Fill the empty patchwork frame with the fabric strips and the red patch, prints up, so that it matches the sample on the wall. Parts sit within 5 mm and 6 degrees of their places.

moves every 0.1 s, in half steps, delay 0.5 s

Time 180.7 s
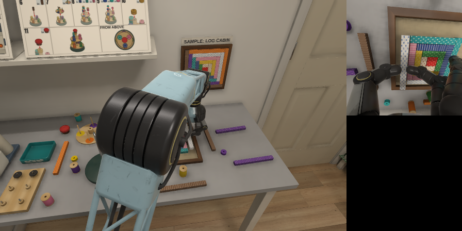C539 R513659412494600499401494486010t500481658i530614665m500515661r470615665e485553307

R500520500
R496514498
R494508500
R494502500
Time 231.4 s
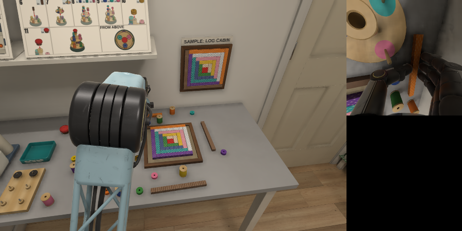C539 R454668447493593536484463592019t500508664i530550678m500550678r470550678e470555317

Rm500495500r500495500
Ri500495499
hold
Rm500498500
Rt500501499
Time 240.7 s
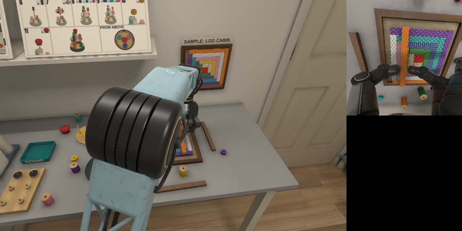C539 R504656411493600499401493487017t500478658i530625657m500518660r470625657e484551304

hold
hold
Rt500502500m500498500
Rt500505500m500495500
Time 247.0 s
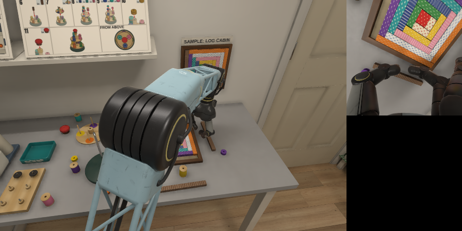C539 R525655414491600502455494589017t500479658i530625657m500519661r470624657e485555311

R514500503502566502500
R516500503502564502500
R516500503502564502500
R516502503502566502500
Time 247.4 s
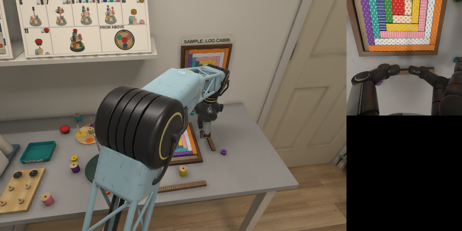C539 R528655415492599506504494600017t500479658i530625657m500519661r470624657e483555311

R516504503502566502500
R514504503502566502500
R514506503502566500500
R514506503504562500500
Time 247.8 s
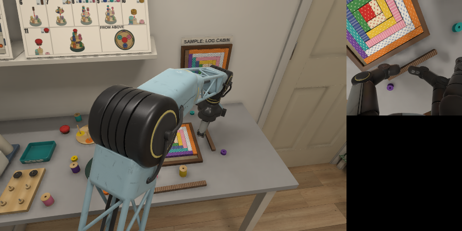C539 R532655416494599510551494586017t500479658i530625657m500519661r470624657e480554312

R514508503504558500500
R512512503502544500500
R506514502500530500500
R504510500500514500500
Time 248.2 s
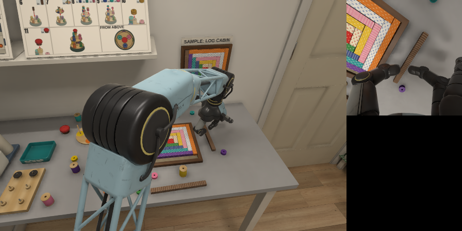C539 R535656416499599514587494550017t500479658i530625657m500519661r470624657e477554313

hold
R500500500500500498500
hold
R498500500500500500500
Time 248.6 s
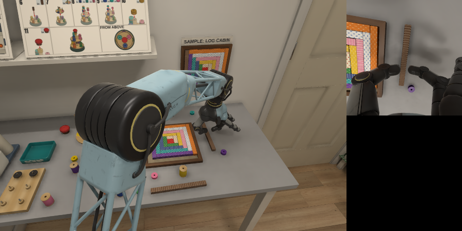C539 R538659417503599515598494517017t500479658i530625657m500519661r470624657e474555315

R500502500
R500512500
R500522502
R500528502
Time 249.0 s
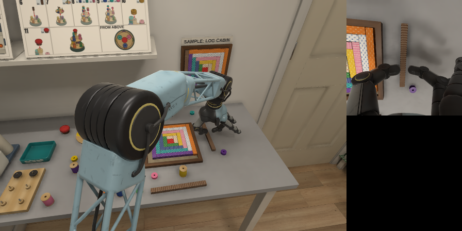C539 R538659417504599515599494516017t500479658i530625657m500519661r470624657e474555315

R500526500
R500520498
R500512500
hold
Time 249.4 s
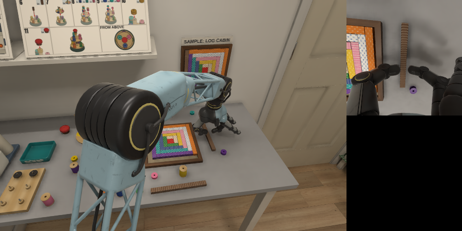C539 R538662417504599515599494516017t500479658i530625657m500519661r470624657e474555316

hold
hold
Rt500504500m500496500
Rt500505500m500494500
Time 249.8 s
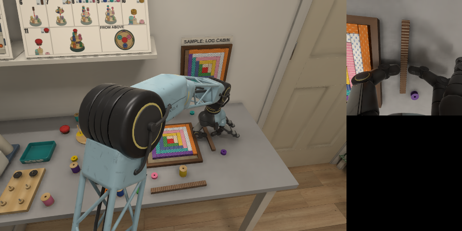C539 R538666417504599515599494516017t500479658i530625657m500519661r470624657e475556317

Rt500505500
Rt500504500m500494500
Rt500500499i500499501m500497498
Rt500502497i500495504m500493495r500497502
Rt500505496i500493506m500490494r500493506
Ri500492506r500493506
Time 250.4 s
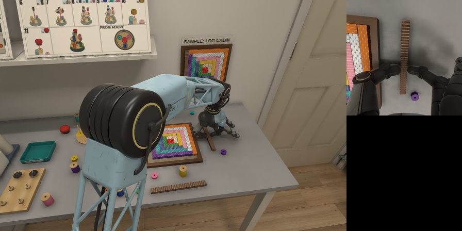C539 R538666417504599515599494516010t500482658i530625657m500515661r470624657e475556317

Rt500507497i500492506m500490495r500492506
Ri500492506r500492506
Ri500492505r500492506
Ri500492505r500492505
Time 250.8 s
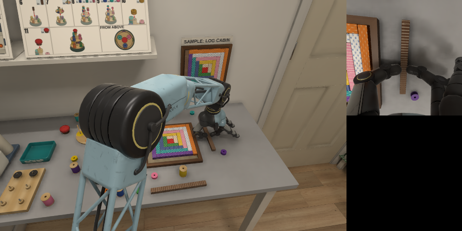C539 R538666417504599515599494516010t500481658i530622659m500514660r470622659e475556317

Ri500492505
R500488498i500492505r500497502
R498466498i500492504r500495503
R494436492i500492504
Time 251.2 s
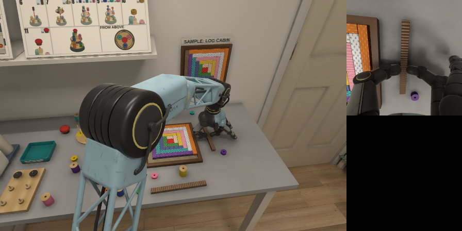C539 R538666417504599515599494516010t500482658i530612667m500514660r470613667e475556317

R487414481t500506496i500494503r500498501
R472416460r500499500
R455442438
R452472431r500497501
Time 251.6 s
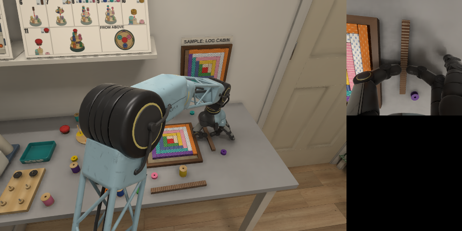C539 R538664417504599515599494516010t500482658i530602673m500514661r470606671e474555316

R457492442r500496502
R474502463
R489502483r500496502
hold
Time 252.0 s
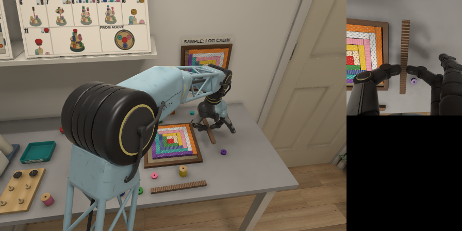C539 R533648411504599515599494515010t500482658i530595676m500514661r470602673e469548304

hold
hold
hold
hold
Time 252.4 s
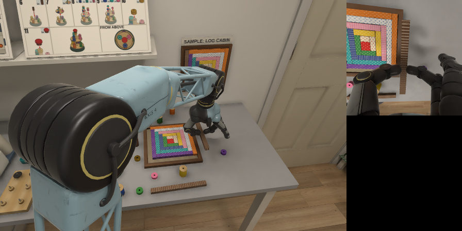C539 R526646400504599515599494516010t500482658i530595676m500514661r470597675e466544294

hold
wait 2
R492498496500510500500t500505497m500492496r500499500
R483496489500524500500t500504497m500493497
R471496482500542500500m500494497
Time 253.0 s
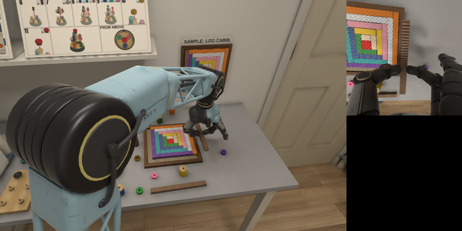C539 R526646400504599515599494516010t500482658i530595676m500514661r470596676e466544295

R463498476500556500500t500503498i500502499m500495498r500502499
R457498476500562500500i500504498r500504498
R457500474500564500500i500506497m500496498r500506497
R455502476500564500500i500507496r500507496
R455502474500564500500t500502498i500507496r500507496
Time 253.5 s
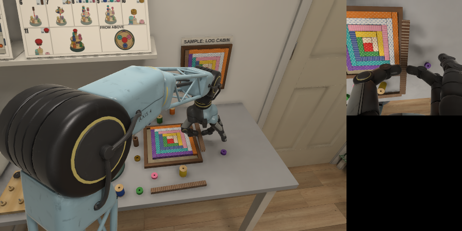C539 R521646397507599514600494492010t500482658i530595676m500515661r470595676e463543292

R457504474500564502500i500506497r500506497
R459506476500564502500i500505497r500505497
R457510476498566500500t500502499i500504498r500504498
R455516474498568500500
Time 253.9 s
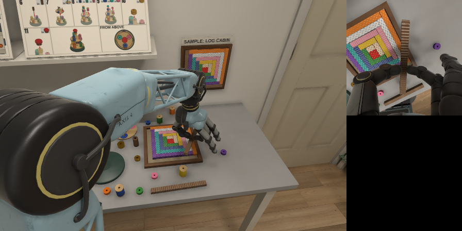C539 R513646392512599510588494452010t500482658i530600674m500515661r470600673e458540286

R459526476498562502500i500502499r500502499
R463536478500554502500i500501499m500497498r500501499
R475546485500538500500
R486548491498522500500
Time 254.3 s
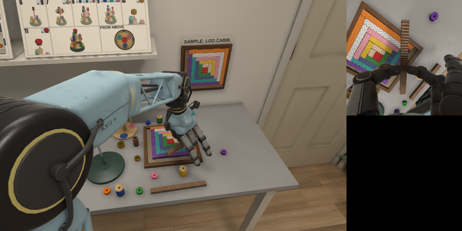C539 R503647386515599503549495413010t500481658i530608669m500515661r470608669e455539282

R494536498498510500500
hold
hold
hold
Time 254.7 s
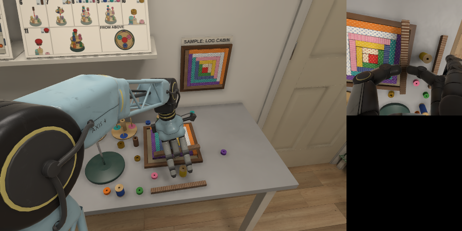C539 R496656382515599497516495401010t500481658i530609668m500515661r470609668e453539282

R500504500
R498510500
R498512500500500502500
R498510502
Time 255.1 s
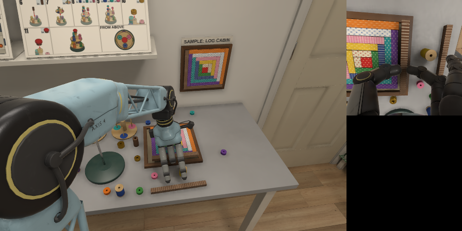C539 R495659382515599496513494401010t500481658i530609668m500515661r470609668e452540285

R500508504
R500504506
R500502506
R500502504
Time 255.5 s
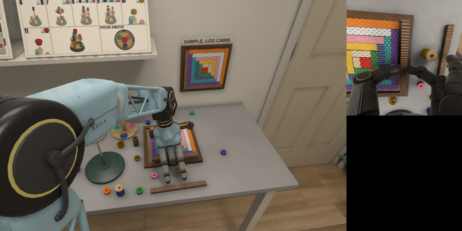C539 R495661382514599496513494401010t500481658i530609668m500515661r470609668e452540286

R500506502500500502500
R500506500
R502504500500500502500
R504502500
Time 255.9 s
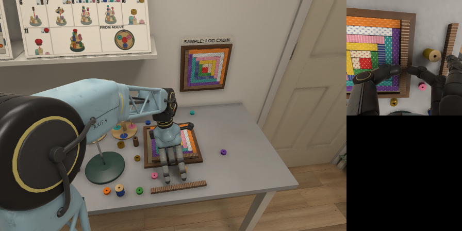C539 R495662383514599496513494401010t500481658i530609668m500515661r470609668e452541287

hold
hold
hold
Rt500501499m500498499
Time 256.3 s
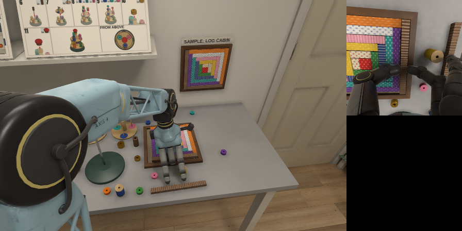C539 R495663383513599496513494401010t500481658i530609668m500515660r470609668e452541288

Rt500500501m500499500
Rt500499500m500501500
R500498500
R500488498t500498500i500503498m500504500r500503498
R500480498498502500500t500498500i500509494m500504500r500509494
R500480494i500511492r500510493
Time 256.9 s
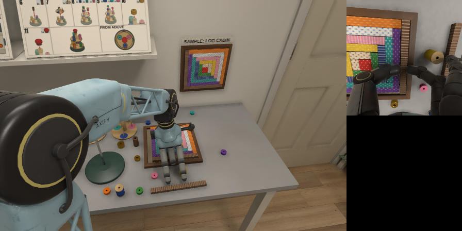C539 R495663383513599496513494401010t500481658i530609668m500515660r470609668e452541289

R501484488i500510493r500510493
R502478464500498500500i500507495r500507494
R503474438
R505478414500498498500i500501499r500501498
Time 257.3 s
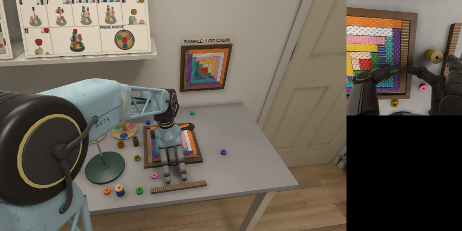C539 R495661383513599496513494401013t500480658i530611667m500517661r470611667e452541287

R505490402500496498500i500502498r500505496
R503502402500496498500r500505496
R503510412r500505496
R501518440498498498500
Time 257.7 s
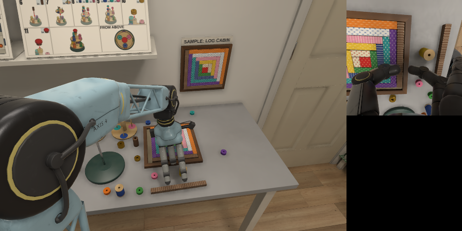C539 R496657377513599495513494401016t500479658i530624658m500519661r470622659e454539278

R500522464
R499516484
Rr500502498
hold
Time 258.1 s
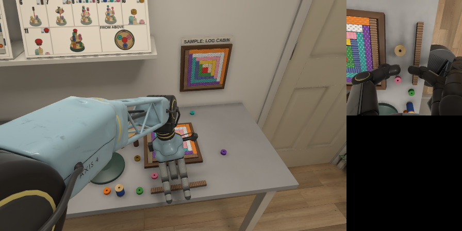C539 R496656357514599497515495401017t500479658i530622659m500519661r470623659e459536257

hold
R500512502
R502522502
R502528502
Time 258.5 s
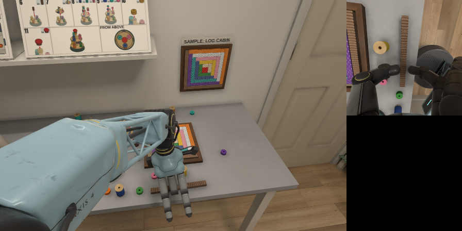C539 R496659350515599497516494402017t500479658i530622659m500519661r470623658e459536254

R500526500
R500520500
R500510500
hold
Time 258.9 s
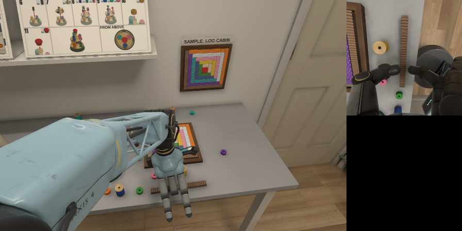C539 R497661350515599496516494402017t500479658i530622659m500519661r470623659e459536256

hold
R500500498
hold
R500500500
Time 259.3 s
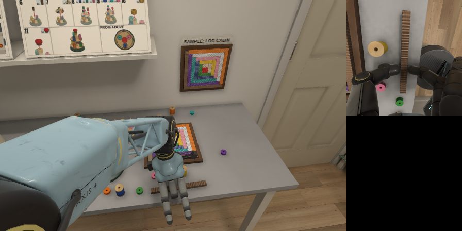C539 R497666350515599496516494402017t500479658i530622659m500519661r470623659e458536259

hold
Rt500504500i500502498m500496499r500502498
Rt500505500m500494499
Rt500505500
